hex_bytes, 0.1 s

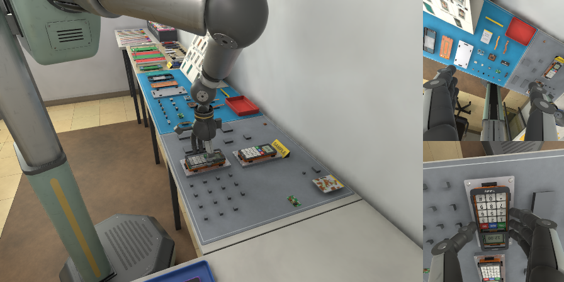R -21 514 674, 0 100 1, -35 -1 94, 57, tips 0 -39 145, 23 36 146, 0 35 146, -23 35 147. L -59 127 1157, 0 100 0, 65 0 -76, 126, tips 0 76 145, 23 -74 147, 0 -74 147, -23 -74 147. Base. Camera 557, 0 56 83, 100 0 0

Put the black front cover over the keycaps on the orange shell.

8047FC80C800800800AB28008008008008008008008008008008008008067FE803800800800000800800800800800800800800800800800800800800800
